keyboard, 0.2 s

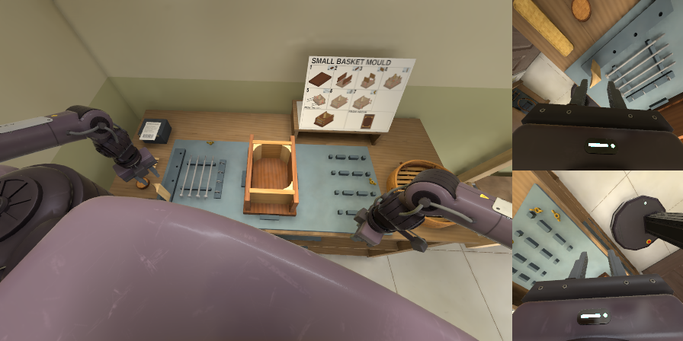R 317 617 129, 1 100 -1, -64 0 -77, 38. L -385 625 321, 0 100 0, 73 0 68, 37. Base. Head 25 60. Camera 822, 0 87 49, 100 0 0

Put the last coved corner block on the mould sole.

L> d3 f22 s4
